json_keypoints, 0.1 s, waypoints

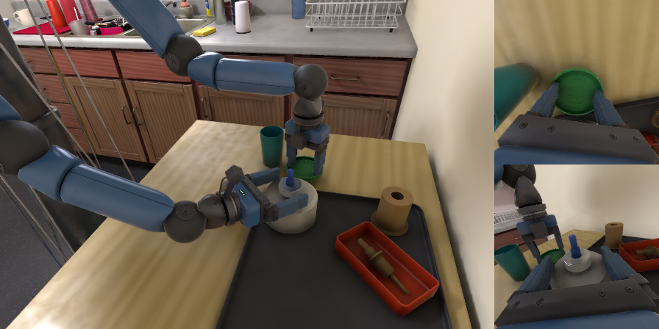R 646 91 91, 55 83 -10, 84 -55 0, 90. L 632 245 37, 0 0 -100, 98 -20 0, 66. Base. Camera 820 -355 512, -41 69 -60, 88 47 -6
{"right": {"points": [580.1, -8.4, 102.9, 599.7, 121.6, 90.8, 691.6, 61.2, 90.9]}, "left": {"points": [632.1, 244.8, 157.3, 674.3, 236.2, 37.4, 590.2, 253.3, 37.2]}, "base": [0.0, 0.0, 0.000]}

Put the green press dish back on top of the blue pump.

{"right": {"points": [578.9, -9.0, 91.6, 598.4, 120.5, 75.1, 690.2, 59.9, 75.1]}, "left": {"points": [629.0, 242.7, 212.7, 681.0, 237.3, 95.9, 593.1, 249.4, 90.1]}, "base": [-0.2, 0.0, 0.000]}
